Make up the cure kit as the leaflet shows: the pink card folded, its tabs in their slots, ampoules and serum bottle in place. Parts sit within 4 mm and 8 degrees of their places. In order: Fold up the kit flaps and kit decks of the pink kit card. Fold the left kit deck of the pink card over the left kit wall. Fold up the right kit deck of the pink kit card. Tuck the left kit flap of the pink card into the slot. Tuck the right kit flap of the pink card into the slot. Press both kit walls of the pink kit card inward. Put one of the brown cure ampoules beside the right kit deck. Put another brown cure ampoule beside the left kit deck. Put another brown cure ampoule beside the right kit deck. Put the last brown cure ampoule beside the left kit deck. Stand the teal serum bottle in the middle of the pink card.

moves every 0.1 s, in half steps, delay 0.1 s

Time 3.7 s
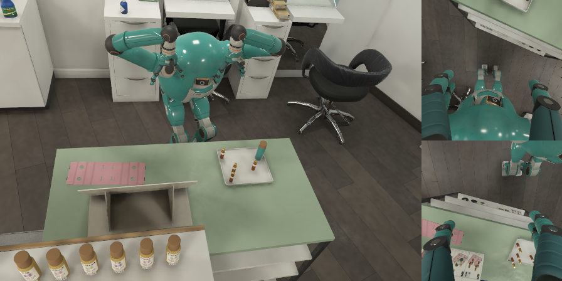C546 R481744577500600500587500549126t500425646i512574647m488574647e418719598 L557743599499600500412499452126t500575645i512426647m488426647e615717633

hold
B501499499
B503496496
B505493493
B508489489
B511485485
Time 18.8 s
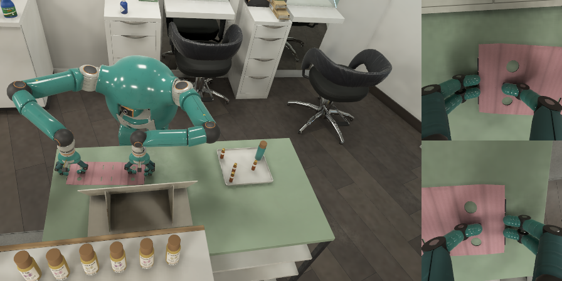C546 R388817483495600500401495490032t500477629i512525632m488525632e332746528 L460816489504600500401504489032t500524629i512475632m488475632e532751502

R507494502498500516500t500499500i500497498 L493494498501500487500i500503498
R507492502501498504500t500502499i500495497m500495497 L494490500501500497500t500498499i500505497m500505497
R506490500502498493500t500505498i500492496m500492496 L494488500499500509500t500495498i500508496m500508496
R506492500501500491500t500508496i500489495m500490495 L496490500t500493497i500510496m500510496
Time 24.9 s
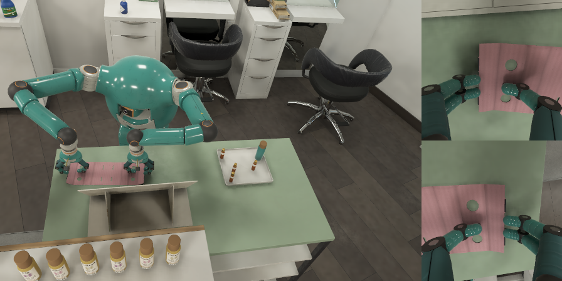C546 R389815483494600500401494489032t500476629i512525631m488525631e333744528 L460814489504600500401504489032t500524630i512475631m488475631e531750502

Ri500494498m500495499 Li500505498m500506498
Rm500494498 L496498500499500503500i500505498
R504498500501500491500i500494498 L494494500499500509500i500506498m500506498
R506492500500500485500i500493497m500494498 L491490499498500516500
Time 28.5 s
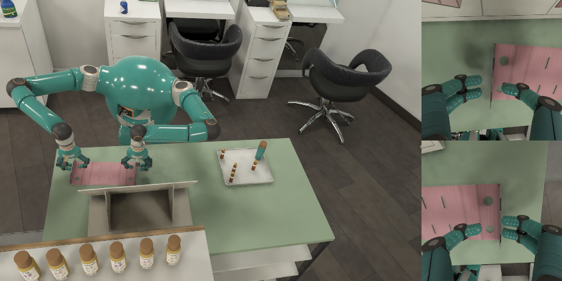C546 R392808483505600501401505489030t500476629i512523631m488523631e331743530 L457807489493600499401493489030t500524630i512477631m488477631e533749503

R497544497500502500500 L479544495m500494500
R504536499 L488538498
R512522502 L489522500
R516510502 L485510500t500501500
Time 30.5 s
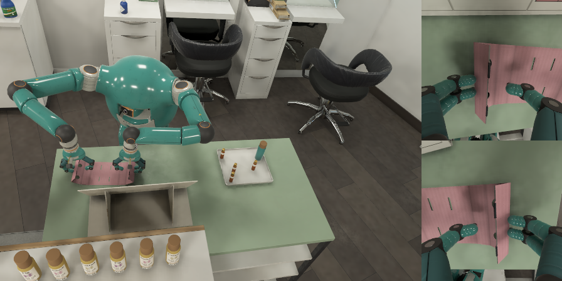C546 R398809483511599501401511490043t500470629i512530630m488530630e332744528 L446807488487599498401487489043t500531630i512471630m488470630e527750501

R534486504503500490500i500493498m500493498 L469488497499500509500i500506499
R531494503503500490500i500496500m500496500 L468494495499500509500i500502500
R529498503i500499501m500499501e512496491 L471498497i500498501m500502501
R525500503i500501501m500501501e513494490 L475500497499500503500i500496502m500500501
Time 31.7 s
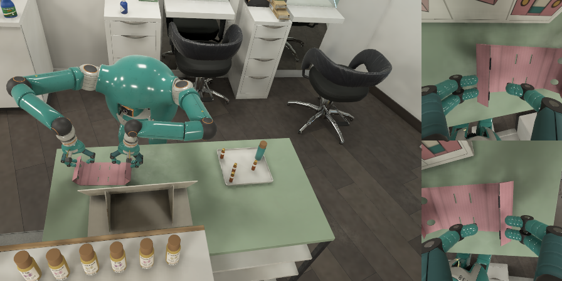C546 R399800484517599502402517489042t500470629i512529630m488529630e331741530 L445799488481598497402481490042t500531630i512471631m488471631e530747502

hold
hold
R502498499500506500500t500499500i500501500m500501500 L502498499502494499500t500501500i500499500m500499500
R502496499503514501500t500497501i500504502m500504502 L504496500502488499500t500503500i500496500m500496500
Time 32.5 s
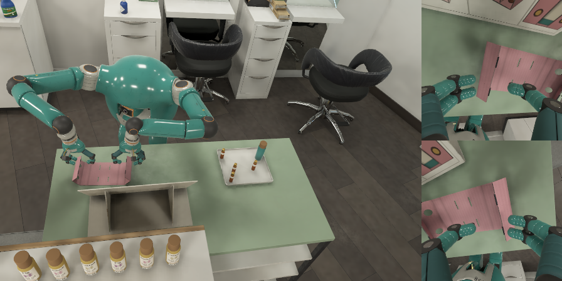C546 R401797485514599502404513525056t500464634i512537638m488537637e333739530 L448796490484599498411485457055t500535634i512464636m488464637e531744503

R510488526509562505500t500491512i500510512m500510512 L517490526511440496500t500511512i500490512m500490512e508478510
R511494534509564507500t500494506i500502502m500502502e505478507 L516492530509440496500t500506507i500499503m500499503e511476511
R511498539511564506500t500490507i500508506m500508506e505476507 L516496535511438496500t500510508i500492507m500492507e511482511
R511498539511564506500t500498501i500500501m500500501 L515498537512438497500t500500501i500500501m500500501
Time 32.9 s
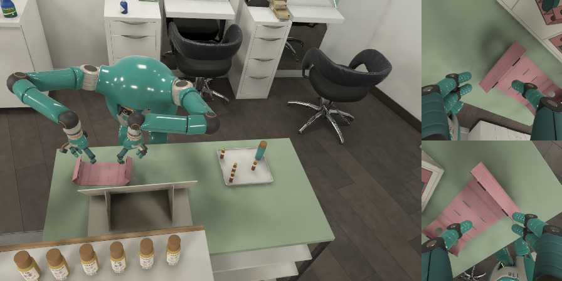C546 R403796493510599503426505568073t500454644i512544644m488544644e334734531 L452794497487599500440492421073t500546644i512456644m488456644e533740505

R509504539511564506500t500495502i500509503m500509503 L511502539512438497500t500504502i500492504m500492504
R508506536509564507500t500491501i500510502m500510502 L510504537511440496500t500510501i500489502m500489502
R508512531509562507500t500483501i500518501m500518501 L510506530511440496500t500518502i500482502m500481502
R507524528511558506500t500491501i500502500m500502500 L508512525511442496500t500510501i500497500m500497500
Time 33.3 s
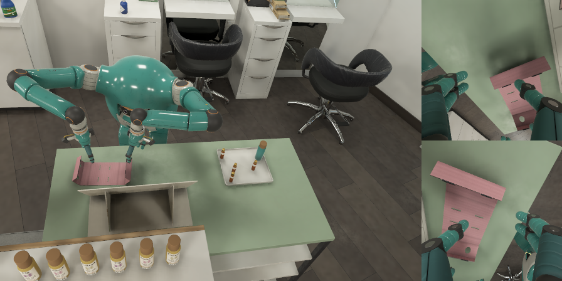C546 R404797500507600505461498592093t500445645i512555647m488555647e334732532 L454795504489599502476500403093t500555646i512445647m488445647e535738507

R505544517509544505500t500494500i500505500m500505500e506504493 L505530524509452496500t500507500i500494500m500494500e502498499
R502562510505532502500t500490500i500510500m500510500e504512490 L501546519507464497500t500501499i500498499m500498499e501506497
R501558504503520501500t500487501i500515501m500515501 L497556510506474498500t500510500i500488500m500488500
R500542500501510502500i500513500m500512500 L492560501504482499500t500514500i500485500m500485500
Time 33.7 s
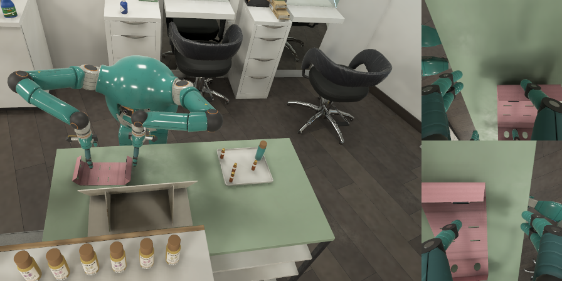C546 R405810503506599508487493599122t500430646i512569647m488569647e335735529 L454806508491599505507506400114t500566646i512436647m488435647e534739506

R500530500t500493500i500507500m500508500 L480544497503488501500i500488500
R500522500t500497499 L469524497i500494500
Rt500498499i500501500 L464508497500498500500m500499500
R497508499502500499500 L464502495
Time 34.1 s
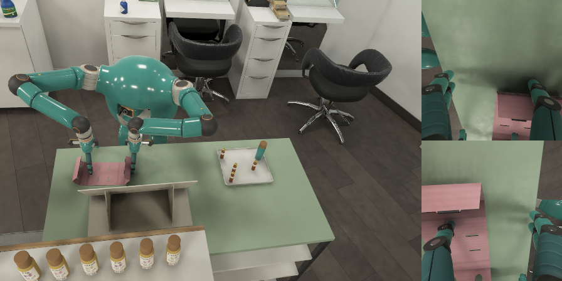C546 R405812503506600507488494599126t500425645i512574647m488574647e335736529 L447811507490599506511507401126t500575646i512426647m488426647e528743502

R499508498 L472502494
L481500495
L488496496
L490490497
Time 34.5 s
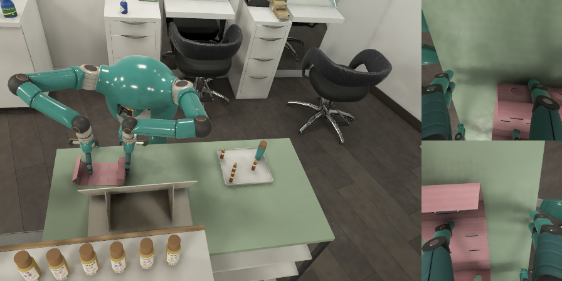C546 R405813503506600506488495599126t500425645i512574647m488574647e335736529 L444810507491599506512507401126t500575646i512426647m488426647e523743501

L491488499t500500499
L491486499
L490482497
L488482498
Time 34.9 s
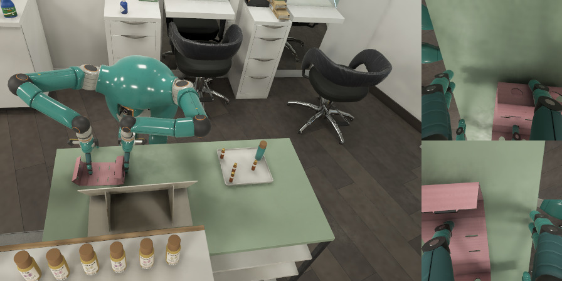C546 R405813502506600506489495599126t500424645i512574647m488574647e335736529 L443807506491599506513507401126t500575645i512426647m488426647e522742501

L484490498
Rt500502501 L480498497t500500501
L478500498
L478504498t500499501
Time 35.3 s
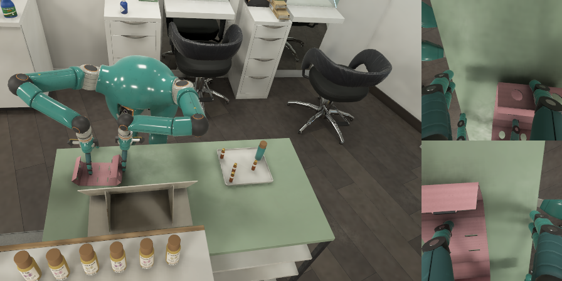C546 R405813502506600506489495599126t500423645i512574647m488574647e335736529 L439806506491599505513506401126t500578644i512426647m488426647e519741500

Rt500503501 L481506497t500497502
L484508498t500495502
Rt500504502 L488508498
Lt500493503
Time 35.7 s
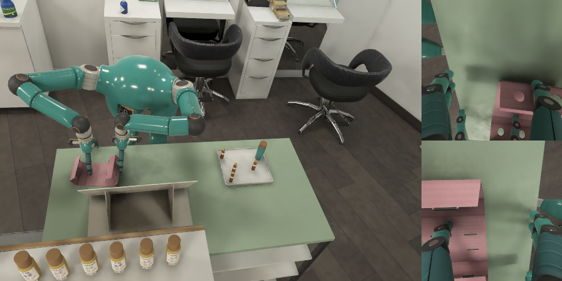C546 R405813502506600506489495599126t500423645i512574647m488574647e335736529 L437805505491600503513505401126t500579644i512426647m488426647e516741500

Rt500505502 L507502502t500492504
L519496503t500492504
Rt500505502 L527486504t500492503e530490510
Rt500505502 L530476505
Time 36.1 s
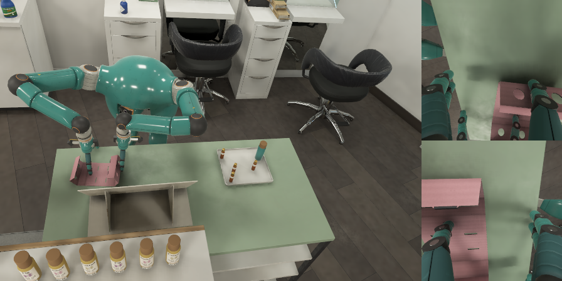C546 R405813502506600506489495599126t500424645i512574647m488574647e335736529 L441803506490599505512506401126t500571647i512426647m488426647e520740501

Rt500505502 L522480502t500499500
Rt500506502 L513490501t500504499
L504496500t500505498
hold
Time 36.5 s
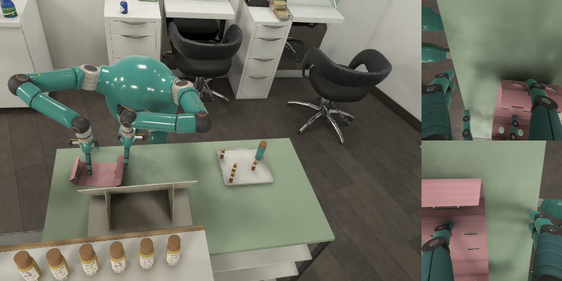C546 R405813502506600506489495599126t500424645i512574647m488574647e335736529 L443801507490599506511507401126t500574646i512426647m488426647e524738502

hold
Rt500506503
L501504497
Rt500507503 L503518492500504500500
L506534487500508500500
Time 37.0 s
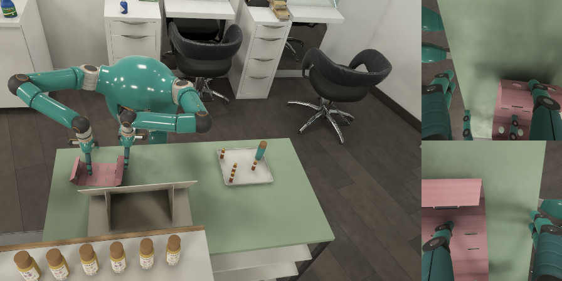C546 R405813502506600506488495599126t500424645i512574647m488574647e335736529 L444803506490599506510507401126t500575646i512426647m488426647e524739502

L500530489500506500500
L491516495
L485504500
L482498498
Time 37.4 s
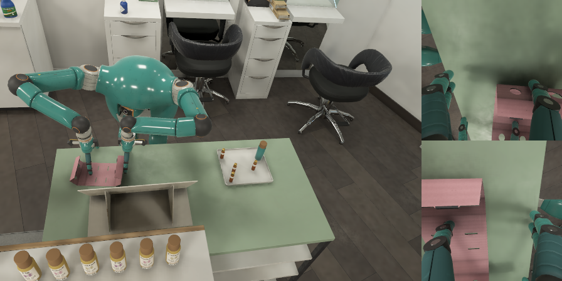C546 R405813502506600506489495599126t500425646i512574647m488574647e335736529 L442807505491599506507507401126t500575645i512426647m488426647e522742501

Rt500507502 L482498498
L480500499
L480502497
L478504498
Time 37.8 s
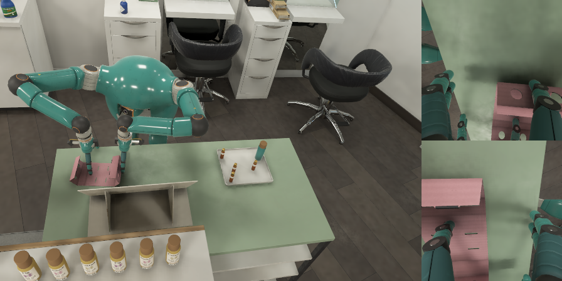C546 R405813502506600506489495599126t500425645i512574647m488574647e335736529 L439806504491599505509506401126t500577645i512426647m488426647e518741500

L480506497t500498501
L484508498
L488510498t500495502
Rt500505502 L493510498
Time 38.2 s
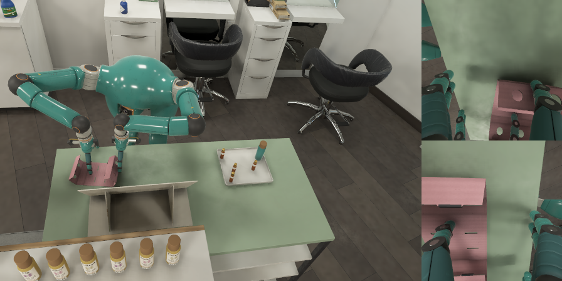C546 R405813502506600506489495599126t500426646i512574647m488574647e335736529 L436805504491600503509504401126t500578644i512426647m488426647e516740500

L506506500t500494503
L520500501t500494503
L527488502t500494503
Rt500504502 L529478503
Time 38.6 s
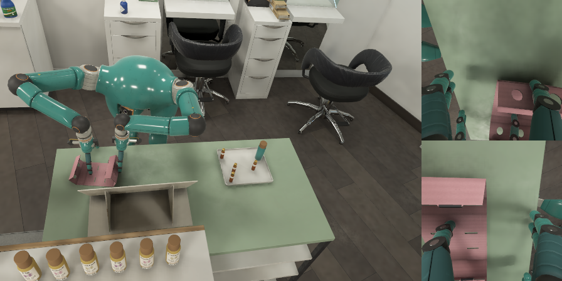C546 R405812502506600505489495599126t500427646i512574647m488574647e335736529 L440804504491599505508506400126t500573647i512426647m488426647e519740501

L522480502t500498500
L513488499t500502499
hold
Rt500503501 Lt500503499
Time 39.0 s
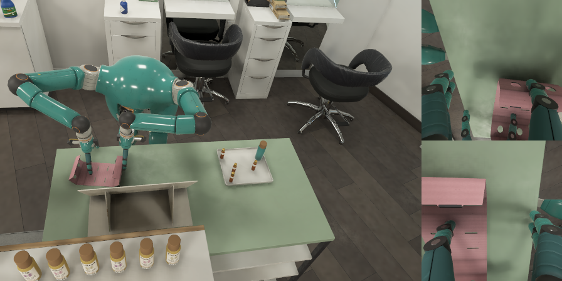C546 R405812502506600506489495599126t500426646i512574647m488574647e335736529 L443801505490599506507507400126t500573646i512426647m488426647e523739502

Lt500502499
hold
R501506502 L500498500
R501496502t500502501 L502488499500502500500
R498480501506502500500 L500476496
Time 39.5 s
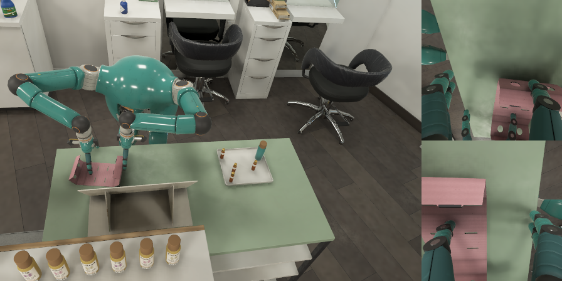C546 R405812503506600507489494599126t500427646i512574647m488574647e335736529 L443799504491599506507507400126t500575646i512426647m488426647e523739502

R497452499504506500500 L488458492499504503500
R491430499502508499500t500499500 L469448493500508504500e475472503
R470426501502508499500t500497499 L436466495500506506500
R446436500502506499500 L411494497499502509500
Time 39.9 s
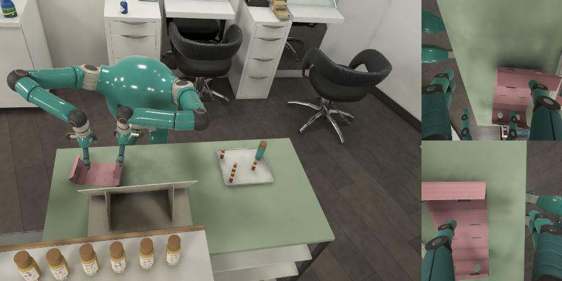C546 R400797502507599508494493600126t500426646i512574647m488574647e332732534 L433791503487599507502507400126t500575646i512426647m488426647e517735502

R421466497500504500500e457494554 L415526497499500509500
R408496496 L436550495498498507500
R424526498 L467566498500498504500
R450550498 L489572500
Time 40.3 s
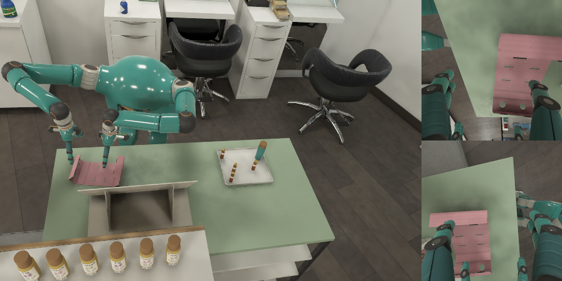C546 R384797502507599507496493600126t500425646i512574647m488574647e322733545 L421800502483598506503507400126t500575646i512426647m488426647e506740499

R478564498501500502500 L500562500
R500566500 L503544501
R520550501 L503532501
R533528502 L502524499
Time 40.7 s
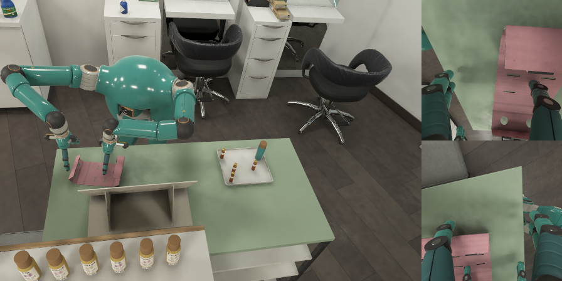C546 R384810502507599508496492600126t500425646i512574647m488574647e322738543 L421811502483598506503506400126t500576645i512426647m488426647e506746497

R539512500 L500514500
R537504501e521492477
R530502499 Lt500498501
R521500498 L501508497504502500500
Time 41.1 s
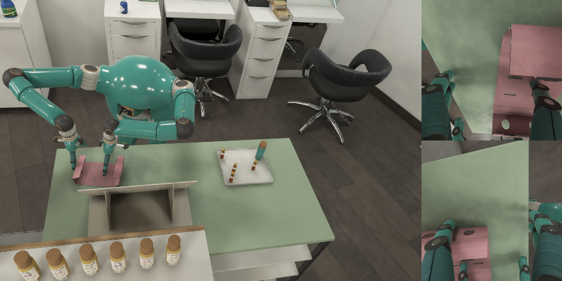C546 R391811502506600508496493600126t500425646i512574647m488574647e326737538 L421812503482598504503504400126t500576645i512426647m488426647e505746497

R513496499
R508492499 Lt500498501
R506488500t500500499
R508486499 Lt500497501
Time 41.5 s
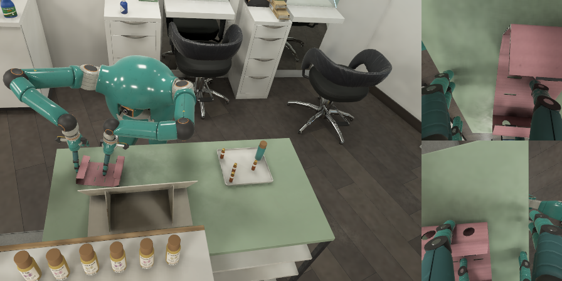C546 R393809502506600508497493600126t500425645i512574647m488574647e327736537 L421812503482598503503504400126t500576645i512426647m488426647e506746497

R510484498
R511482500
R515488500
R519496499
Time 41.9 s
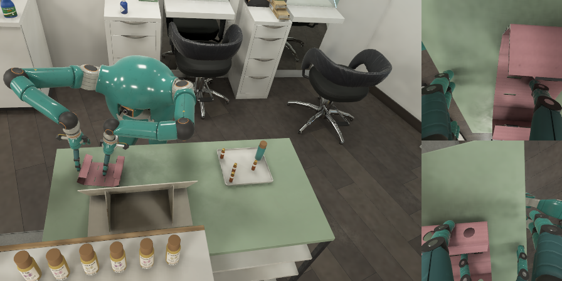C546 R395806502506600507497493600126t500424645i512574647m488574647e328735536 L421812502482598503503504400126t500576645i512426647m488426647e506746497

R522502500t500501501 Lt500497502
R522506500 Lt500496502
R519508499
R517508500t500504502 L500508500t500495502
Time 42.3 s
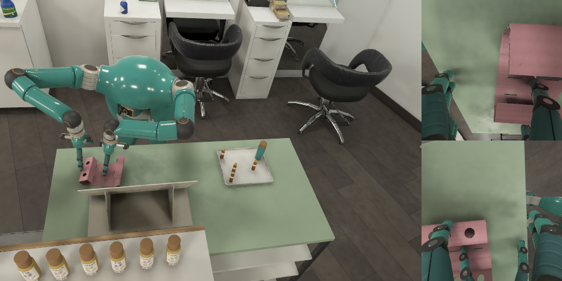C546 R398806502506600506498494600126t500422644i512574647m488574647e330735534 L421812502482598503503504400126t500577645i512426647m488426647e506746497

Rt500505502
Rt500506503 Lt500494502
R493504498t500507503
R480498499
